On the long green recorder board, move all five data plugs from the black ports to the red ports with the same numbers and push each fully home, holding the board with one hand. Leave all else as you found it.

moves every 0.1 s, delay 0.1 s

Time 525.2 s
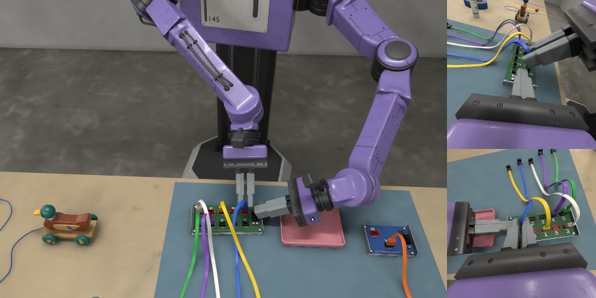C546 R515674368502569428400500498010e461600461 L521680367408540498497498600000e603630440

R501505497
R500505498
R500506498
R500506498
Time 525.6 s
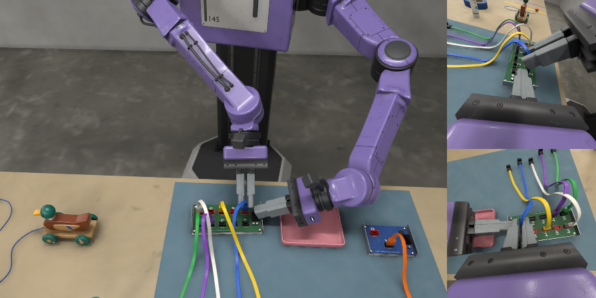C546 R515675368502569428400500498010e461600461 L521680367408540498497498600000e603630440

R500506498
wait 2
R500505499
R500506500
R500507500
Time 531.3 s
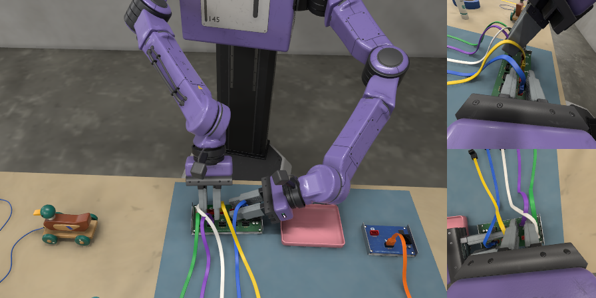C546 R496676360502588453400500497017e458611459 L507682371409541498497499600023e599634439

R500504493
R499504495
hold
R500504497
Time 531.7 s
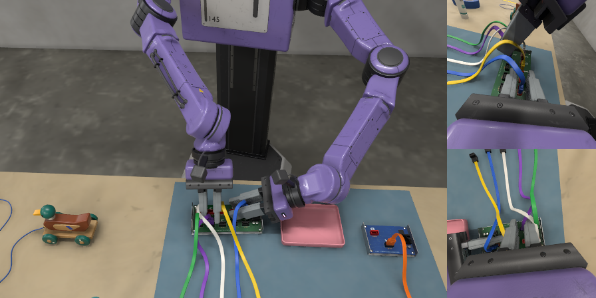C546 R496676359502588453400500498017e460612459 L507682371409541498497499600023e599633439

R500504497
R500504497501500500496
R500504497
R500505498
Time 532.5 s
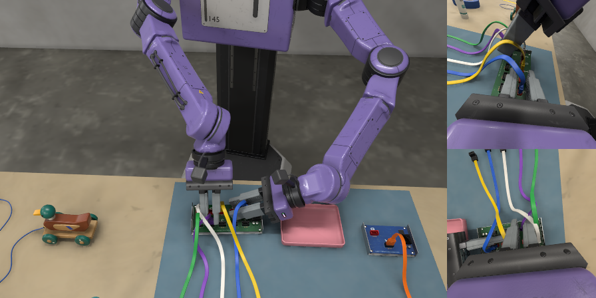C546 R496677359502588452400500497013e459613459 L507682371409541498497499600023e599633439

hold
hold
hold
hold
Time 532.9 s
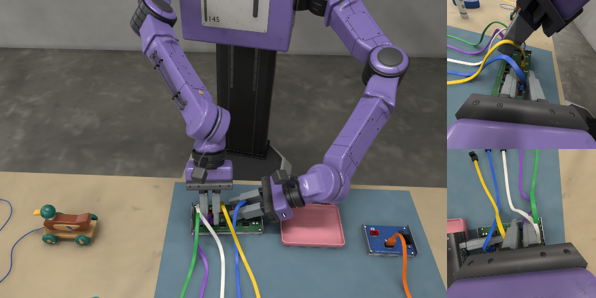C546 R496677359502588453400500497013e459613459 L507682371409541498497499600023e599633439

hold
hold
hold
R500503497501500500487
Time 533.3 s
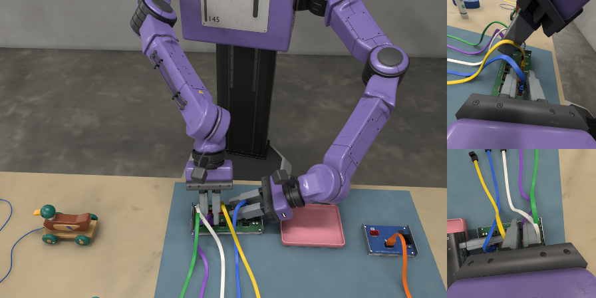C546 R496677359502588453400500497013e459613459 L507682371409541498497499600023e599633439

hold
hold
hold
hold
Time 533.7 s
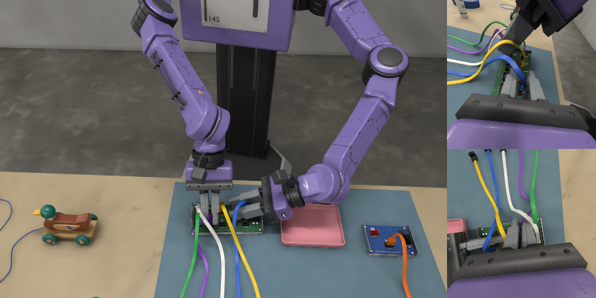C546 R496677359502588453400500497010e460613459 L507682371409541498497499600023e599633439

hold
R500501497
R499497497
R499493497
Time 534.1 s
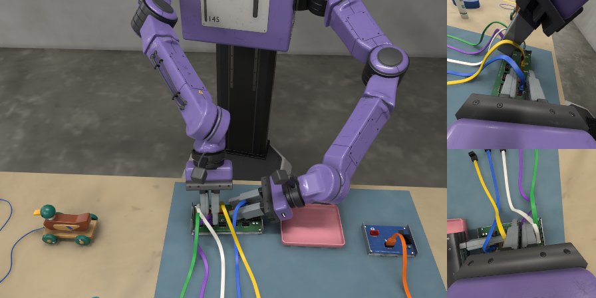C546 R496677359502588453400500497010e460613459 L507682371409541498497499600023e599633439

R499490497
R499490498
hold
R500502498
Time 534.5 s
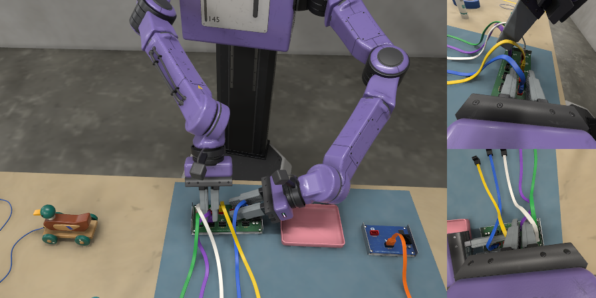C546 R496673360502588453400500497010e459611459 L507682371409541498497499600023e599633439

hold
hold
hold
hold
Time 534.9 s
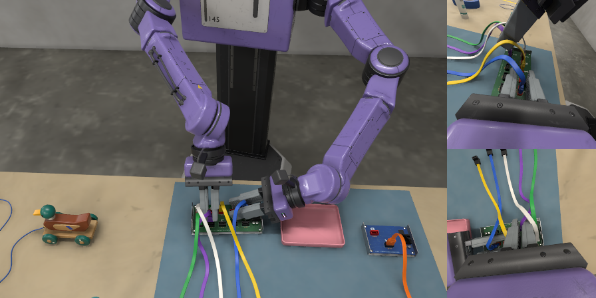C546 R496674359502588453400500497010e459611459 L507682371409541498497499600023e599633439

hold
hold
hold
R500502505 L501507500
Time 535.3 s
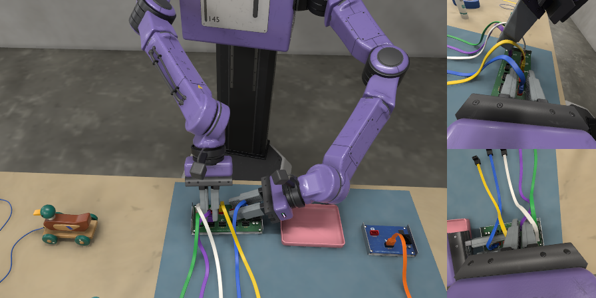C546 R496674359502588453400500497010e459611459 L507682371409541498497499600023e599633439

R499502513 L503499500
R499501519 L510492500
R499500524 L520487500
R500499535 L529487501
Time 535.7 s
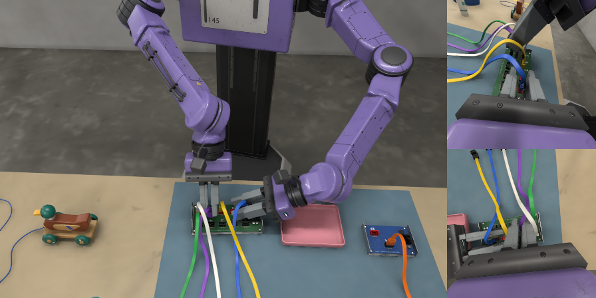C546 R495674365502588453400500497010e451603460 L510680371410544499497497600023e602631440

R502499543 L533492501
R510501534 L523497497
R520503518 L510500492500500500477
R527504506 L501502492
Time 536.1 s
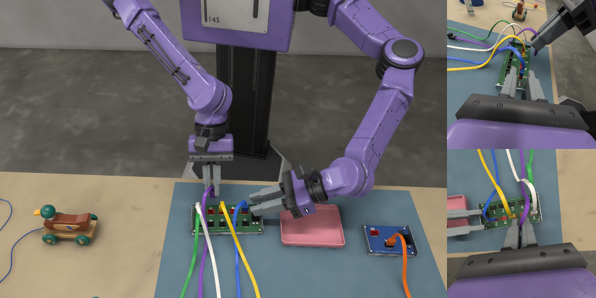C546 R498674377502588453400500497010e446596462 L519678370410544499497497600006e606629441

R529503500 L499505495
R524501496 L500508499
R517500490 L500511501
R509501479499500500500 L499513500
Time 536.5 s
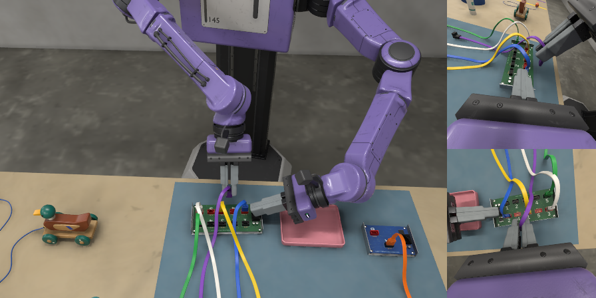C546 R507674376502589454400500497010e453599460 L519680369410543499497497600000e605630441

R503503472 L499515500
R501504475
R500504484
R500503491
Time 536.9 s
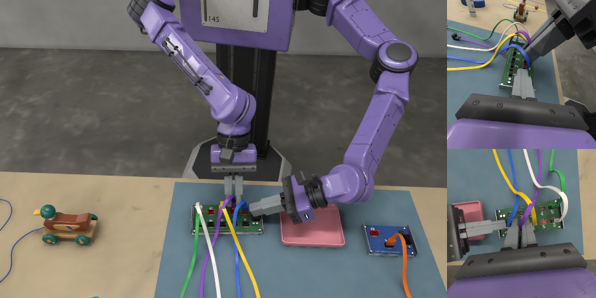C546 R508675369502588453400500497010e460606460 L518680369409541498497498600000e604632441

hold
hold
hold
hold
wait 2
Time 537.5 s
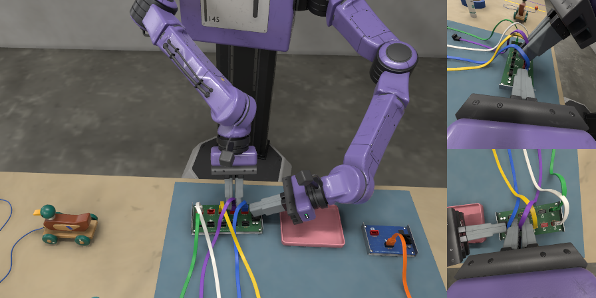C546 R508675368502588453400500497010e460606460 L518680369409541498497498600000e604632441

R500504498
R500505498
R500508498
R500510498
R500514498
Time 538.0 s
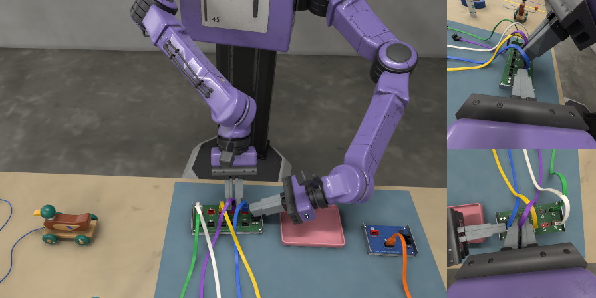C546 R508676368502588452400500497010e460607460 L518680369409541498497498600000e604632441

R500517499 L501515499
R500517498
R500515498
R500508497
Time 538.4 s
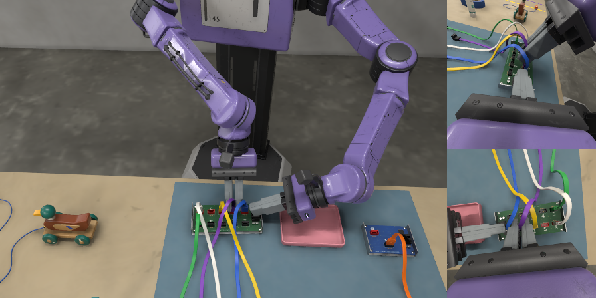C546 R508677368502587451400500497010e460608459 L519680369409541498497498600000e604632441

R500504497
R500503497
hold
hold
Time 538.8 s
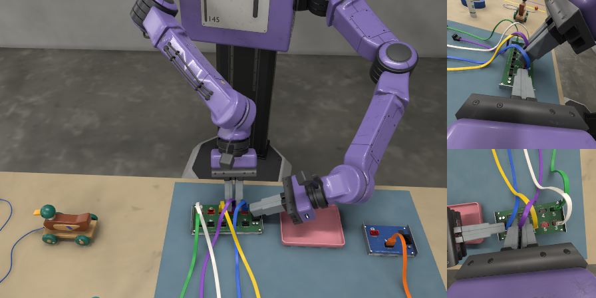C546 R508677368502588452400500497010e460608459 L518680369409541498497498600000e604632441

R500503497501500500510
R500503497501500500507
hold
hold
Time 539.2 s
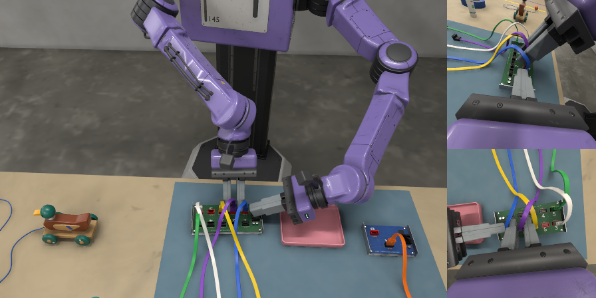C546 R508677368502588453400500497017e461608459 L518680369409541498497498600000e604632441

R500502499
R500500508
R500497518 L501514500
R499497524501500500500e483473503 L501507500
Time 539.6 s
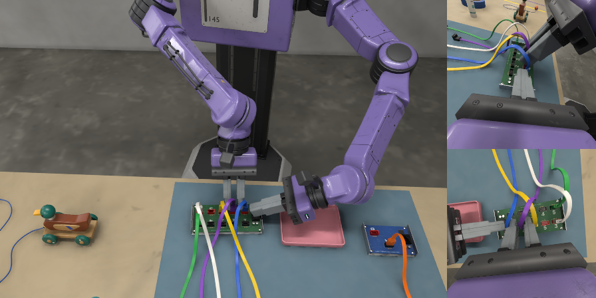C546 R509676371502588453400500497017e458604460 L518680369409541498497498600000e604632441

R496499523502500500500 L501499501
R480501514503500500500 L501495501
R464500506504501500500 L501493502501500498523
R463499497503506500500 L501494505500500499500
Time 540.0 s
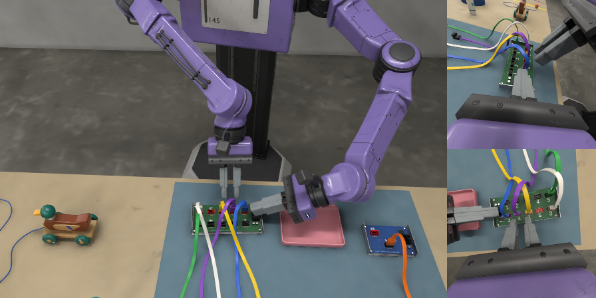C546 R503676377501589455400500497017e450597461 L519679369410543499497497600015e606630441

R475499492503511500500 L498497508
R490501492502509500500 L489501506
L480504502
L473507500
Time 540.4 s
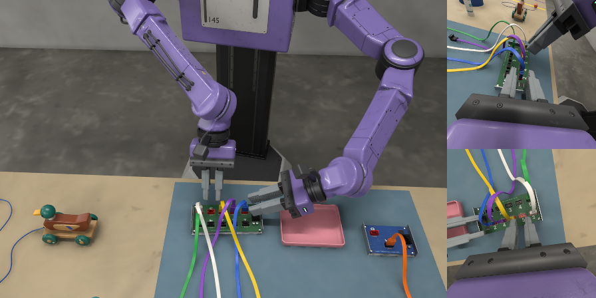C546 R497676375497591458400500507017e449599461 L516678371410544499497497600023e606630441

R498500500 L472508500
L478507501
L488506500
L496509500
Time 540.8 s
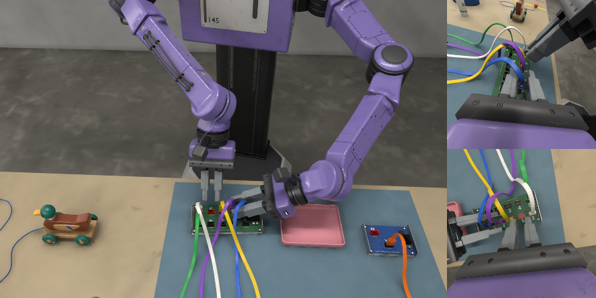C546 R496676374497591458400500507017e449599461 L508681371410544499497497600023e600632439

L499512500
L500514500
L500515500
L501516500
